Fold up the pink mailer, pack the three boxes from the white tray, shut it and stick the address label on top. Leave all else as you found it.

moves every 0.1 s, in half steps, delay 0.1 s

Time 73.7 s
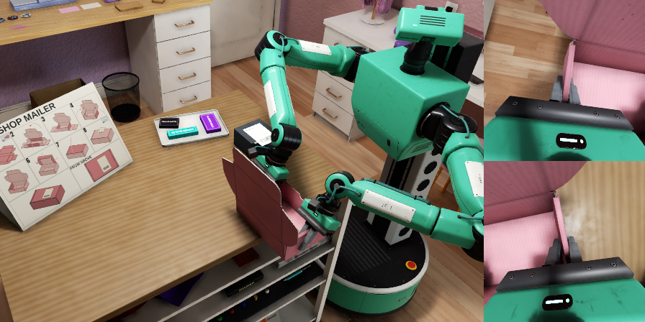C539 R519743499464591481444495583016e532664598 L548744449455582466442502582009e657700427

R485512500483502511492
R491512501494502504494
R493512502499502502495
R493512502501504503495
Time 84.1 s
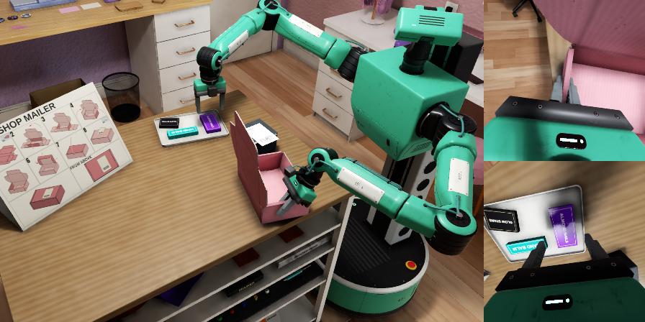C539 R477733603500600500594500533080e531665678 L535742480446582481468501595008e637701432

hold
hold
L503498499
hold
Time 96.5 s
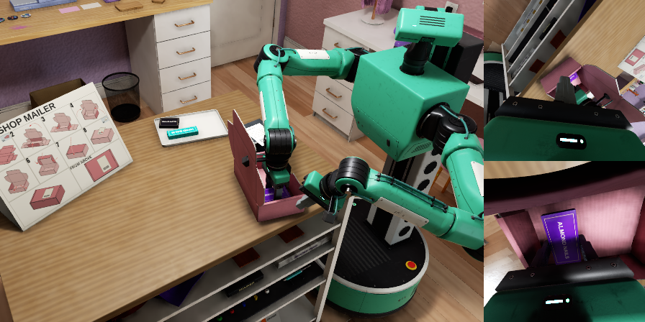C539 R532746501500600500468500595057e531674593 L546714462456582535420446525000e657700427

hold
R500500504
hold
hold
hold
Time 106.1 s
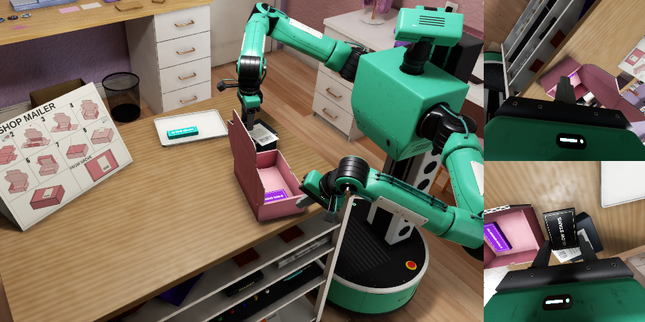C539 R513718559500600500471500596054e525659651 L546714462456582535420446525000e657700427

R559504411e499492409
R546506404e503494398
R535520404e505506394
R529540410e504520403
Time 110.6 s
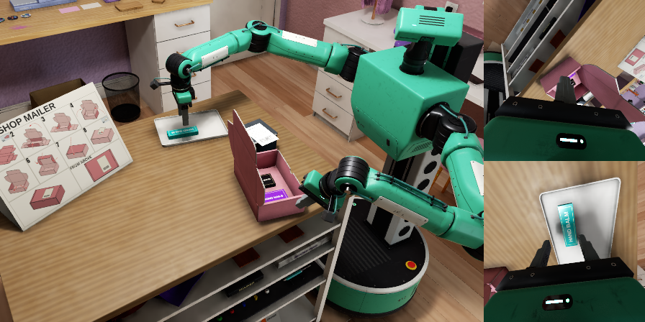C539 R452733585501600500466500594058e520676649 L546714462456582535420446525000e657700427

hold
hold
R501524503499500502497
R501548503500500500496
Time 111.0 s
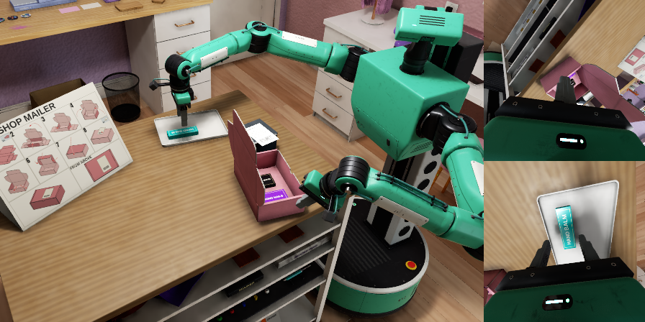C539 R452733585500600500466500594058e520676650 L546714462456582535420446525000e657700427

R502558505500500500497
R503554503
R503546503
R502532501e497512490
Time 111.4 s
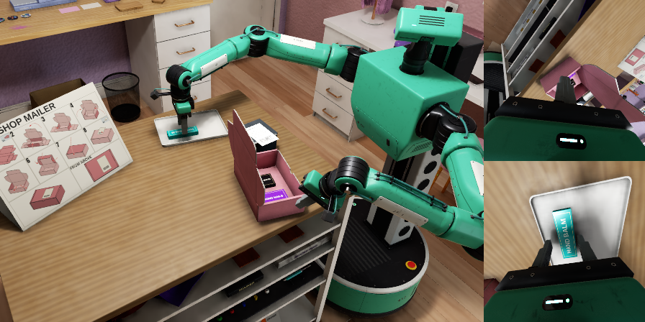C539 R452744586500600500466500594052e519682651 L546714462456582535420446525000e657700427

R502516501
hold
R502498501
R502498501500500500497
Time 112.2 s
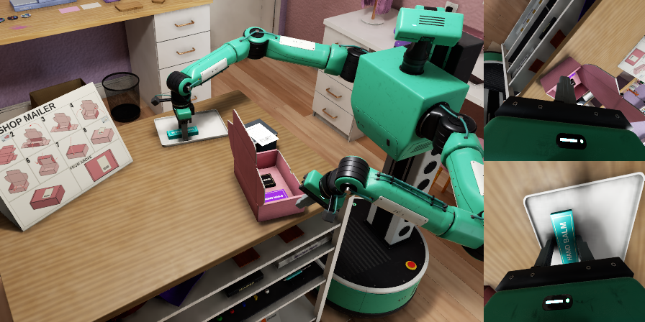C539 R452749586500600500466500594046e519683650 L546714462456582535420446525000e657700427

hold
R501498503500500500497
hold
R502498501498500499497
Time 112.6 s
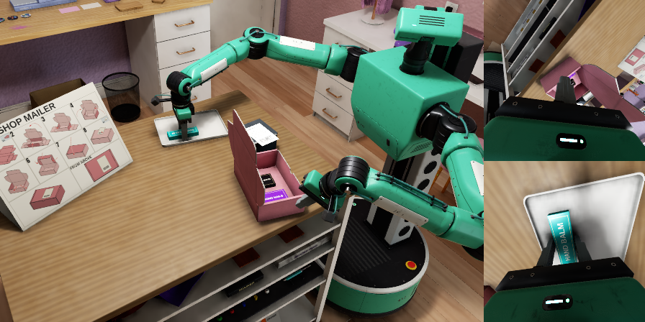C539 R452749586500600500466500594040e519683650 L546714462456582535420446525000e657700427

hold
R504498501500500500497
hold
R502490501
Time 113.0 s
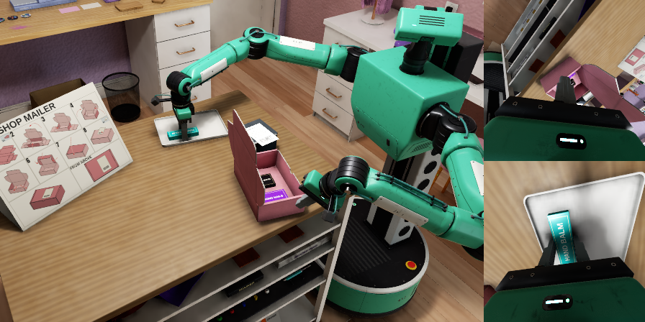C539 R452749586501600500466500594035e519683650 L546714462456582535420446525000e657700427

R504454500
R510412495
R521392491
R534398485
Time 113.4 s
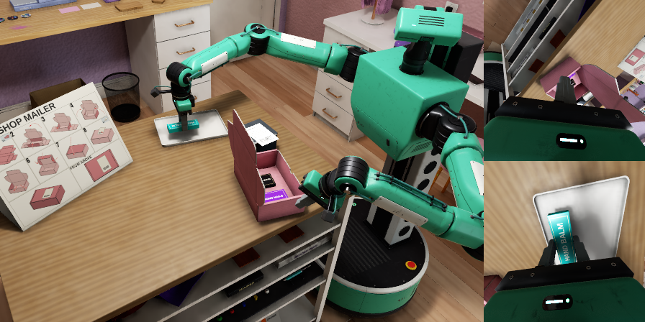C539 R453737585500600500466500594035e519679651 L546714462456582535420446525000e657700427

R555418474
R575438467e513462511
R591458465e512466513
R598472463500502500500
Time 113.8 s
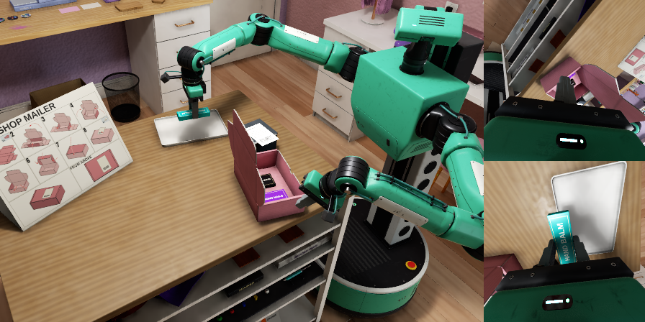C539 R466721579500600500466500594035e522670653 L546714462456582535420446525000e657700427

R599484462
R600492458500500500500
R599496455
R598498453
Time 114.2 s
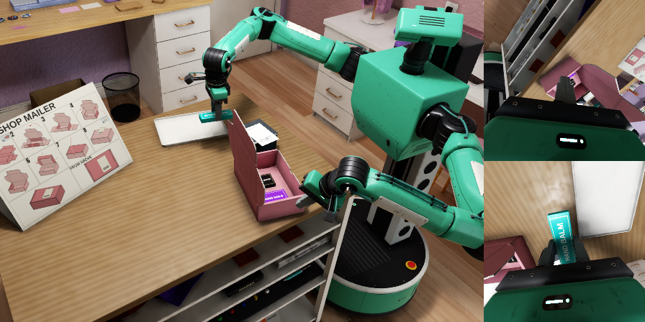C539 R487718570499600500467500594035e524665656 L546714462456582535420446525000e657700427

R594498447e501482470
R591498439e502478458
R585496432
R579498426
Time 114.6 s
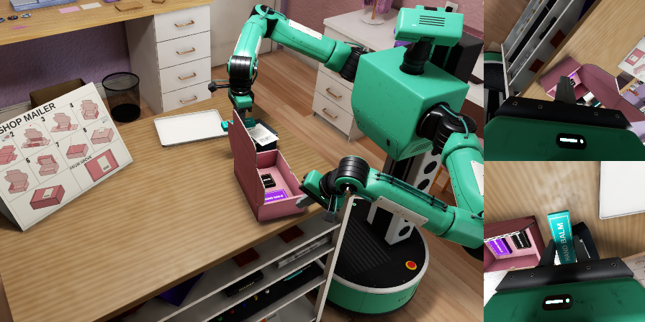C539 R506718558500600500467500594035e524661651 L546714462456582535420446525000e657700427

R570500420
R562500415e504490413
R552500406e507492406
R542500403e511498401
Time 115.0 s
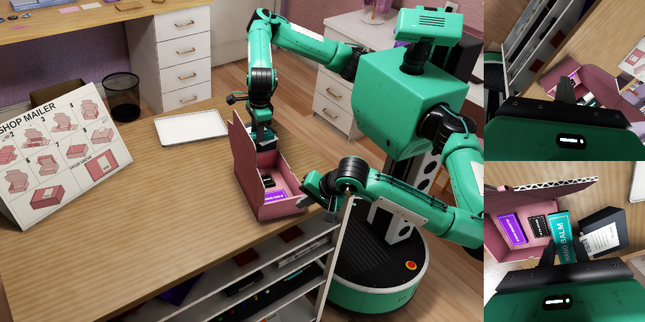C539 R520718540500600500467500594035e525659635 L546714462456582535420446525000e657700427

R537504401e514506398
R531506400e519510396
R528512401e521516397
R527524405e524524400
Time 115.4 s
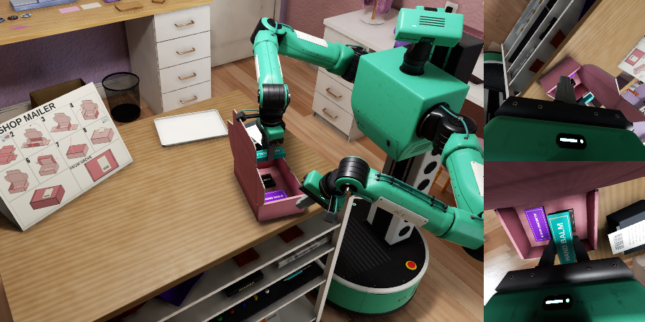C539 R528719518500600500467500594035e528658613 L546714462456582535420446525000e657700427

R523548419
R518572438
R508590469
R502596490
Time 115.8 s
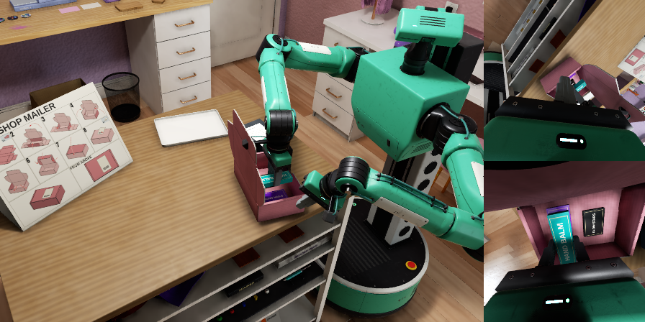C539 R532732501500600501467500594035e532665595 L546714462456582535420446525000e657700427

R501572503
R501542503
R501514503
hold
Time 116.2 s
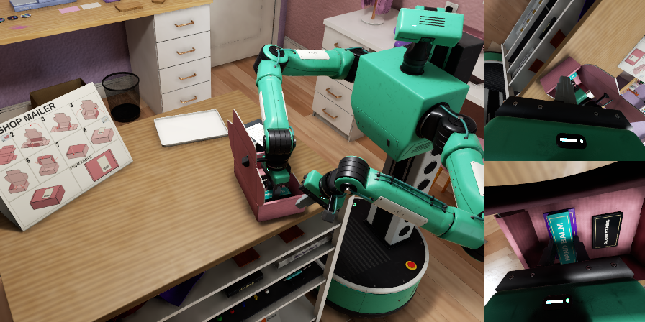C539 R532745501500600500467500594035e531673593 L546714462456582535420446525000e657700427

hold
hold
R501500503500502500510 L482494497511496494500
R501492503 L465490491522492487500
R502458505 L455488489526490484500
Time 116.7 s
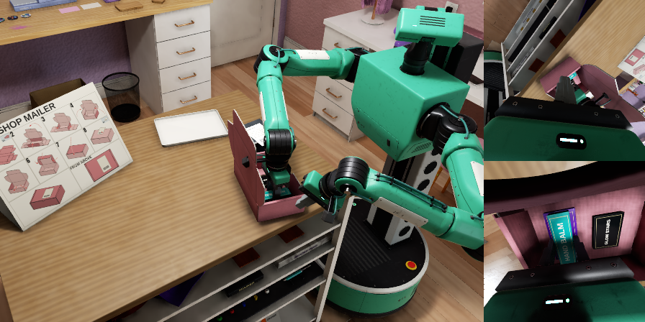C539 R533745501500600500467500594043e531674593 L545714462456582537419447523000e655700427

R505420510497500501496e509452510 L455488489526488484500
R505404526496500511500e508434529 L456486491527488485500e444496517
R502410544494500521494 L458486492527488485500e446498517
R493434568492500527500 L455488493527490487500e441496520
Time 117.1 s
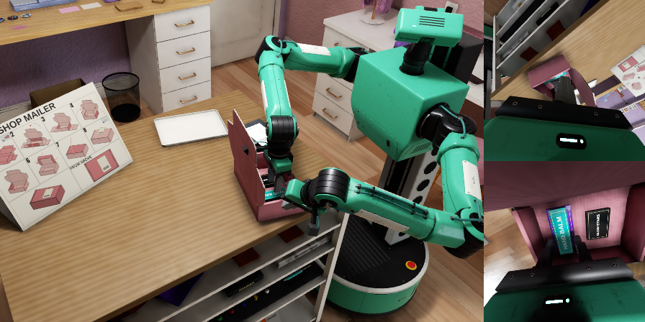C539 R533732503497600499468500595041e532664596 L535712458463578550411454506000e644700430

R483458586490500526500 L455490495527490487500e437502523
R477478596490500526500 L452492501526488484500e440502526
R476490600492500527500 L454496508526488484500
R476500598492500527500 L461496517527488485500
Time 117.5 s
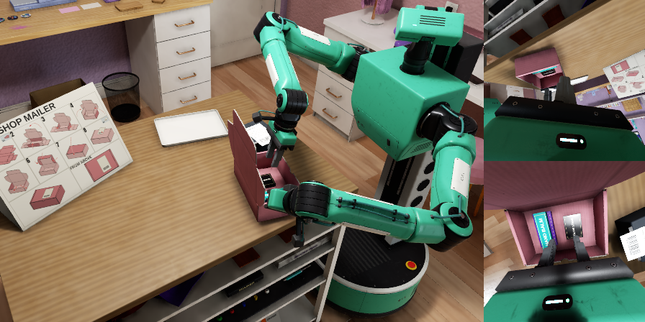C539 R530722519477597491467501595036e530652615 L525710457466570563407464490000e632700435

R475512591492500527497 L467498528527488485500
R472540566492500527500 L476498540527490485500
R471570536493500523500 L484498545527490485500
R472588511496500516500 L491498546527488485500
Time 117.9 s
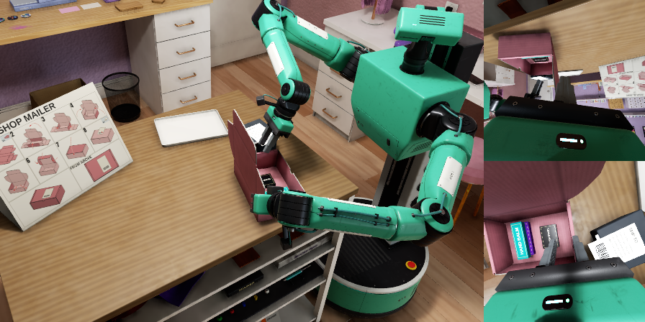C539 R524726537459590485467501594033e529649633 L518709462469560573405479477000e623702439

R475588499 L495498545525490486500
R486554497 L499498530514494491500
R496518500 L501496513
hold
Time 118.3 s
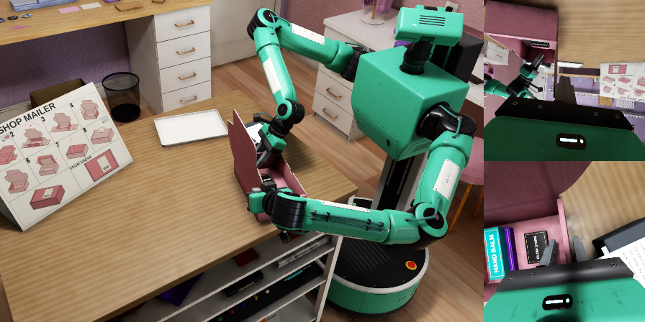C539 R519743538453587484467500594033e525657630 L515710470469550581406493468000e622706440

R503498503500500500473
hold
hold
hold
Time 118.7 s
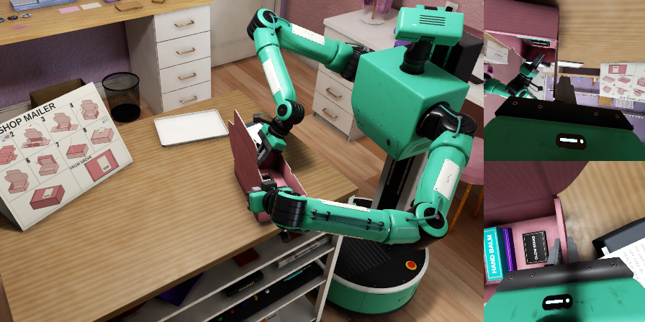C539 R519743538453586484467500594009e525658630 L516710470469550581406493467000e623706440

L507498503
R502498501500500500497 L532500502
L553502502500500500522e551508475
Re503498497 L550500505
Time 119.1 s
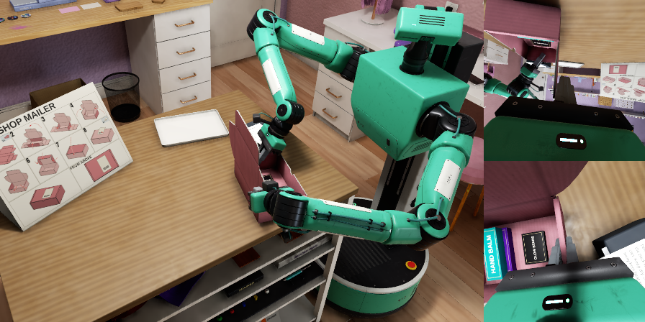C539 R519743538453586483467500594008e525658630 L518710471469550580406493468000e625707438

L532498517500500500528
L517498533
L508498544500502500506
L500500554
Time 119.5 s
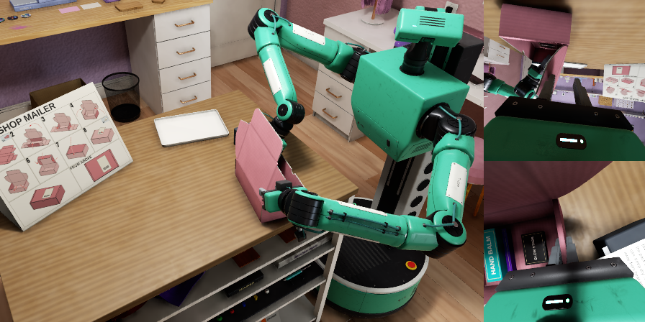C539 R519743538453586482466500594009e526657631 L526710473468550580406493467038e633708435

R500498500503502499504 L493500557503500499493
R500498500502502501500 L480498552504500491500
L469496546507500481487
L463496539509500478500
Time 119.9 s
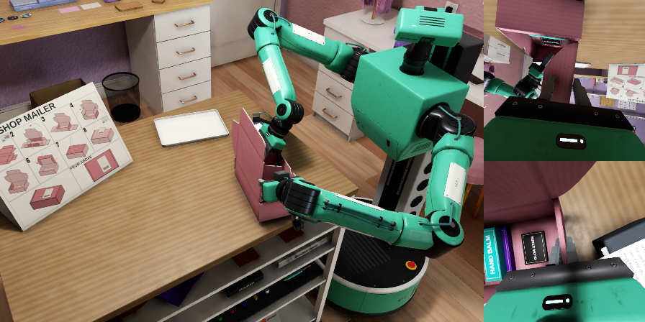C539 R519743538453587483467501594009e526657631 L524710482470550581406496467037e630709436

L463498533506500479490
L465498523505500483488
L470500516506500485500
L481500510504500491500
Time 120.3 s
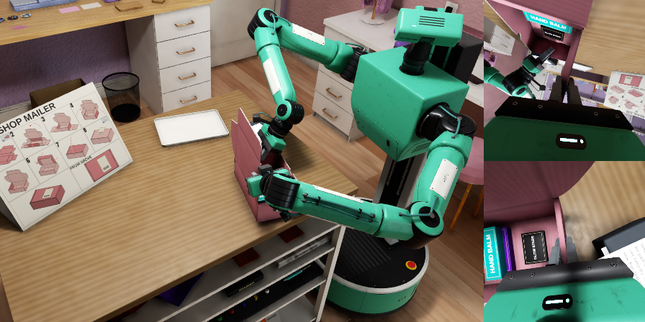C539 R519743538453586484468500595009e526657630 L517710488477550584406511468012e620706442

hold
hold
L501498503500498500494
L501498503500498500494
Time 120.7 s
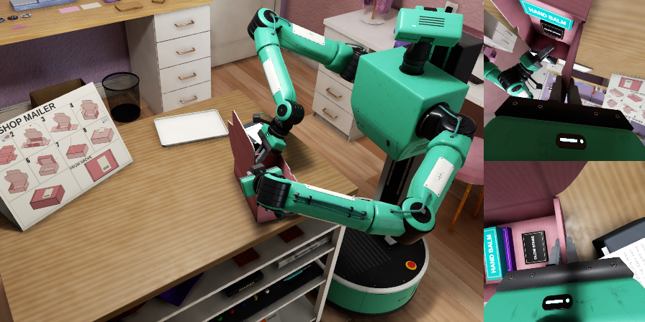C539 R519743538452586484468500595009e526657630 L514710489480550584407516468011e616706444

hold
hold
R502498501500502500517 L500500504501500498500
hold
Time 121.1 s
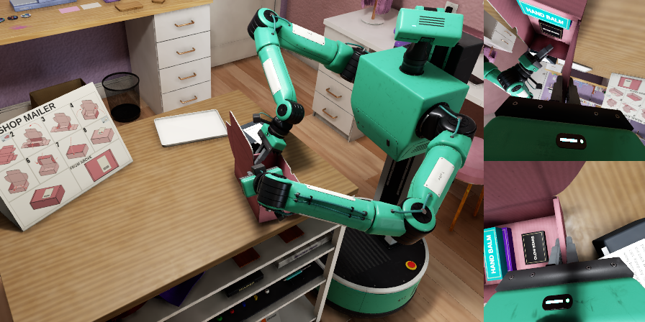C539 R519743538453587483467500594012e526657630 L514710489479550584407515468008e616706443

hold
hold
R503490503
R506474502
R507464503
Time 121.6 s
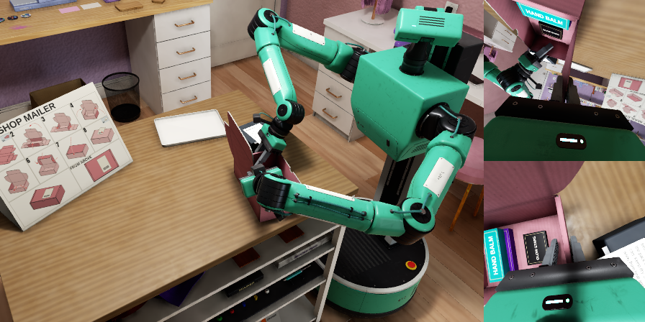C539 R519742538453587484467500595026e526657630 L514710489479549585407516468008e616706444

R511462504499500497500
R510462506495506490500
R509460506493516480500
R505462509491522475500
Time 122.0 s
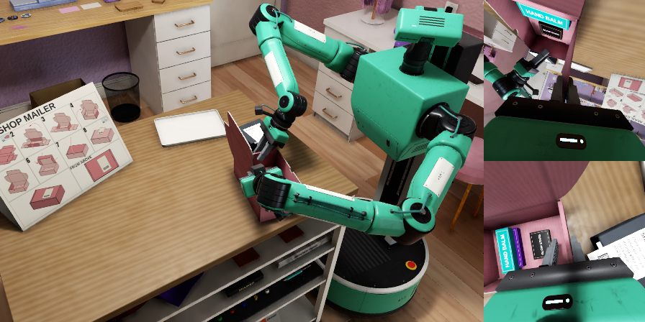C539 R521734539455588483469502595026e527653633 L514710489479549584407516468008e616706444

R503464510488524471500
R499466514488524470500
R495468519488524470500
R490472524488524471500
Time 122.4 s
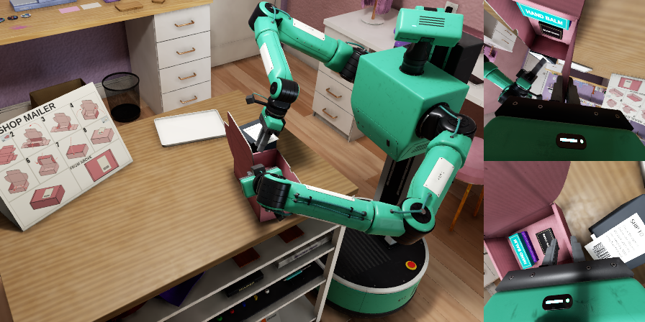C539 R521727540471594483487514598026e526655640 L514710489479549584407516468008e616706444

R487476527488524471500e495516545
R482480529488524470500e496518543
R480484529488522470500
R479486531488522471495
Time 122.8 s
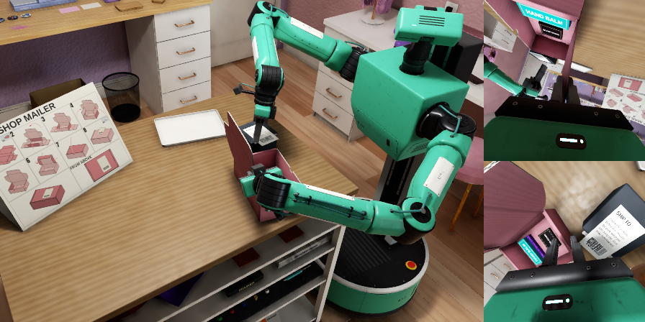C539 R518722546489597478509523597026e526658650 L514710489479550584407516468008e616706444

R478488528489524472500
R475486525490524470494
R472486521488524470500
R471488519488524471496
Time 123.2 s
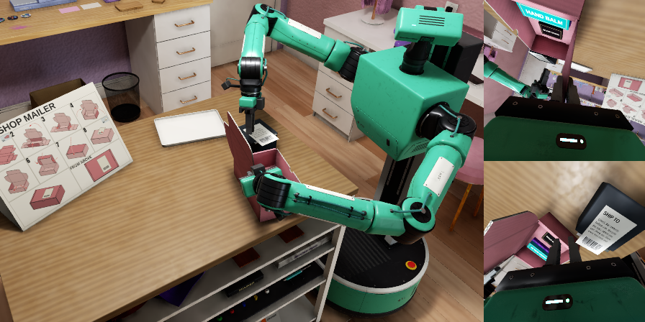C539 R513719551505595470531527591016e525664659 L514710489479549584407516468008e616706444

R469488514488524471500
R468488509489524472497
R465490506490524470500
R468490500488522470500
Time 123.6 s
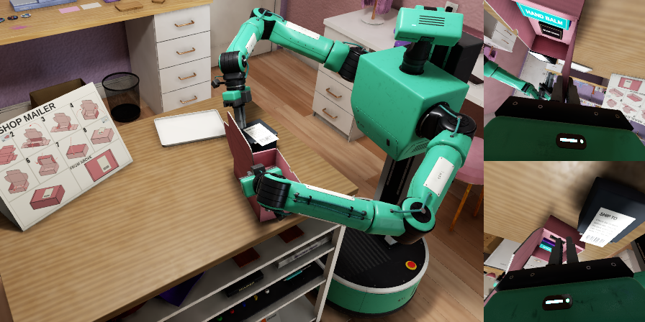C539 R506717554519590460553525581008e524670665 L514710489479549584407516468008e616706444

R467490498488524471500
R465490495488524471491
R467490491488524471500e493520491
R475492492492518477500
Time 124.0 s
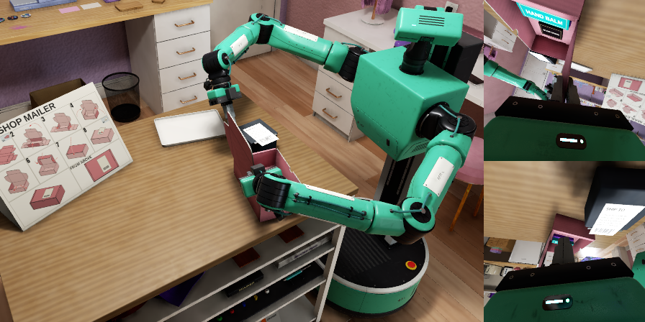C539 R498715554530580448571517568000e523675665 L514710489479549584407516468008e616706444

R488496497495508490500
hold
hold
hold
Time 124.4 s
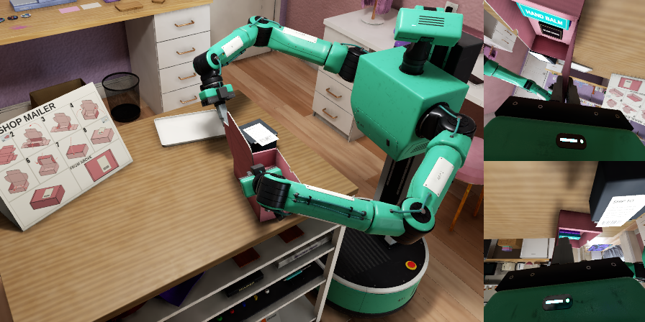C539 R494714553534575443578512562000e523677665 L514710489479549584407516468008e616706444

R489494496495510490500
R475492488490520477500
R467492485488524470500
R471494482488524470500
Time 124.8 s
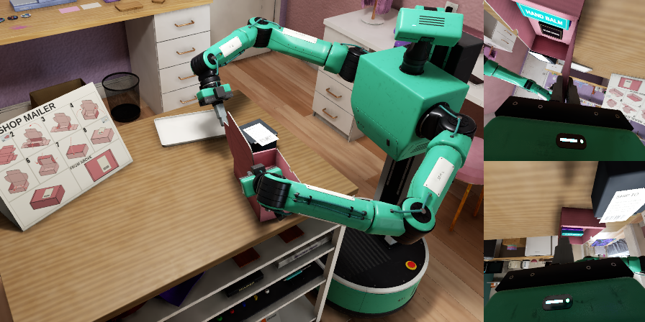C539 R491713551535570438583508556000e522679664 L514710489479549584407516468008e616706444

R478492474489524472500
R486496469489524472500
R496496466489522474500
R505498465491518479500
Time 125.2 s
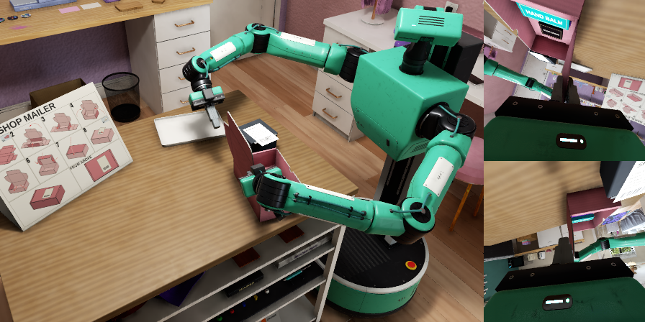C539 R486713546537557426591492540000e521684662 L514710489479549584407516468008e616706444

R514498465494510487500
R519498467
R521498468e496492477
R524496473e498488482
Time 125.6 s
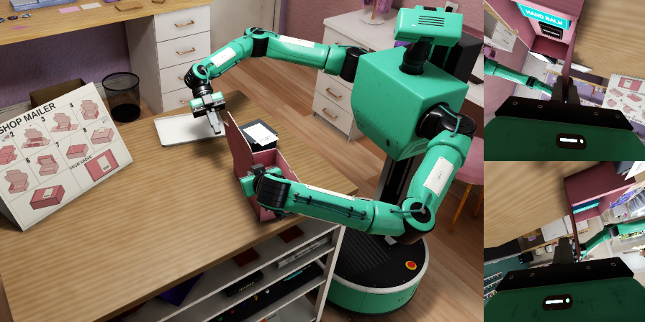C539 R488713539536549421593484533000e520686660 L514710489479549584407516468008e616706444

R532492495e502494505
R540492518499500502522
R538492519
R534494507500500500537
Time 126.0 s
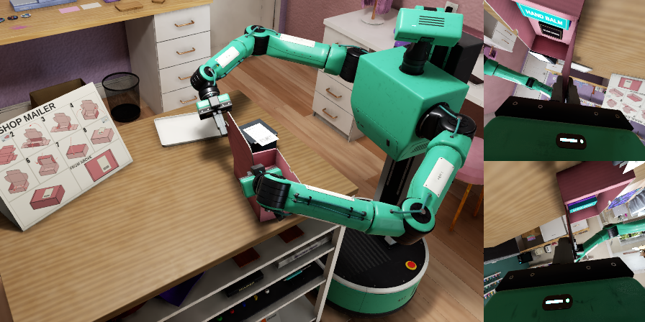C539 R494712537536549421593484532001e521684662 L514710489479549585407516468008e616706444

R532494489
R534494475500498500506
R534494462500498500500
R532496457500498500494
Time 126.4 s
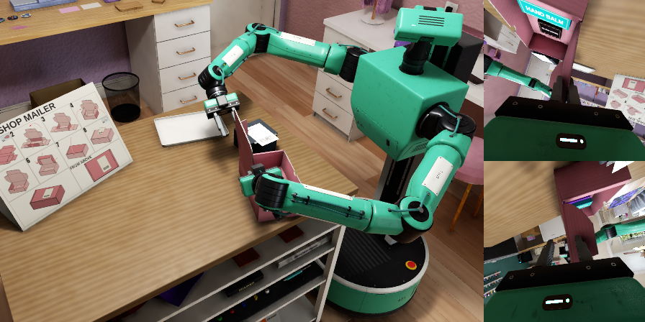C539 R500711535535549420594485532042e521683663 L514710489482549585406516471009e615706444

R526498455
R518498453500500500487
R511500457
R509500461500498500490
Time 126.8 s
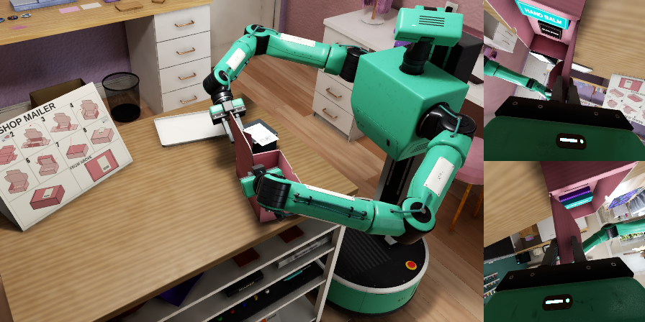C539 R504711527536549421593485532024e520683657 L514710488480550584406516469008e616706444

R504500469500498500487e495494459
R501500475500500500485e496496466
R502498484500500500500
hold
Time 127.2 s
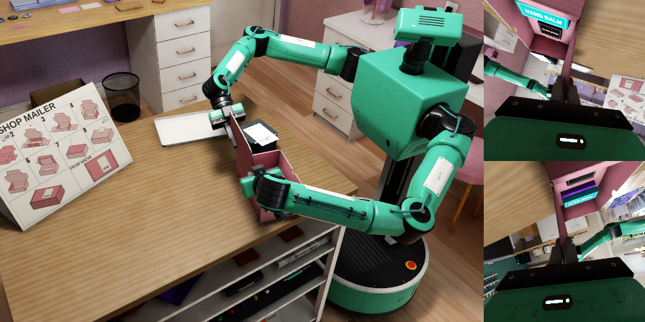C539 R504711521536550421593485532007e519681651 L514710488480550585406516469008e616706444

hold
hold
L513496499500500500528e506496496
L527496487500500500540e518496488
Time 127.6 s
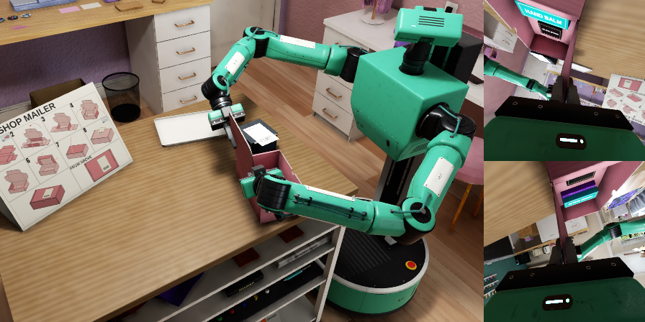C539 R503711520536550421593484533007e519682650 L514710488480550584406516468008e616706444

R505498498 L536496469500500500530
L535496460
L532496446
L523492436
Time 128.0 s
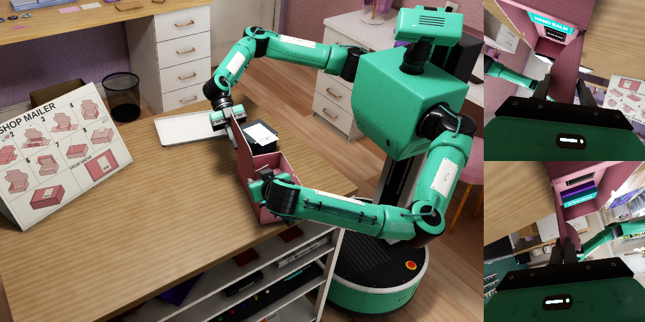C539 R504711519536550421593485532007e519681650 L520710482481550585406516469053e622705440

L501462438490500498500
L475430449480502496483
L450414478475504497500
L435418507475504497469
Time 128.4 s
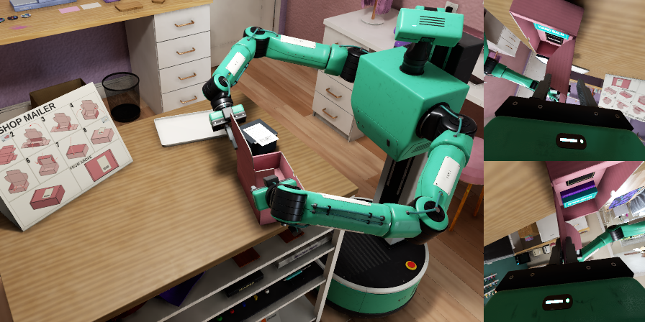C539 R504711519536550421593485532007e519682650 L521702469481555581406515468045e619698441

L431430539475502497500
L436444565475502497485
L447462586475502497500e432434585
L459476600474502496500
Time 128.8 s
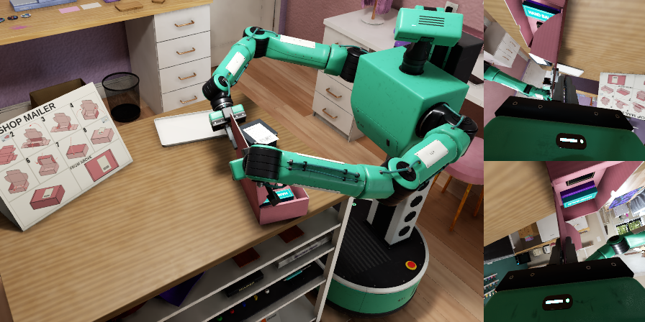C539 R504711519536550421593484532007e519681649 L507688474485568571406512468000e601681458

L468486603475502497500
L474494606475502497500
L477498607475502497500
L486496602479502498510
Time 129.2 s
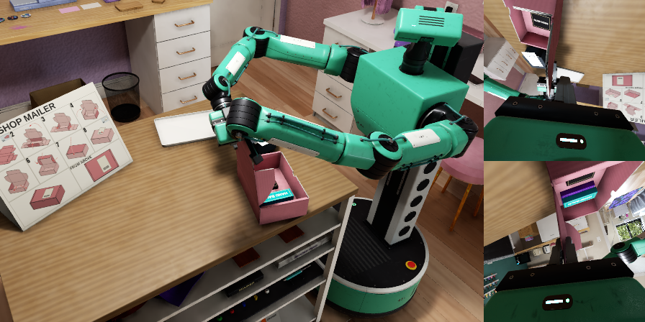C539 R504711519536550421593485532007e519681649 L498685496488581558406509468000e593673471

L513490570487502499506e494484515
L541486533496500500526
L543492511500500500500
L533504504503500499540
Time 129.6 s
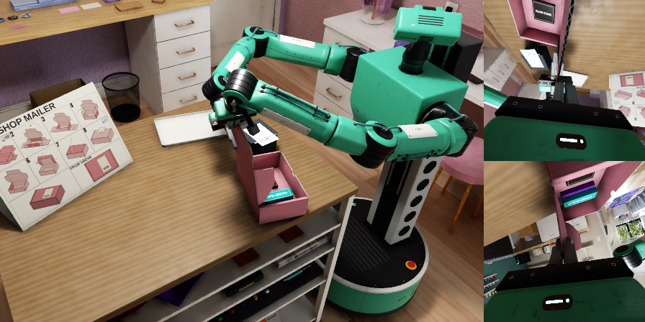C539 R504711520536550421593485533007e519681649 L499683512490587549405507468014e592669473

L525520508503502499520
L525536508
L521546506501500498500
R499500502500502496528 L514550503501500498485
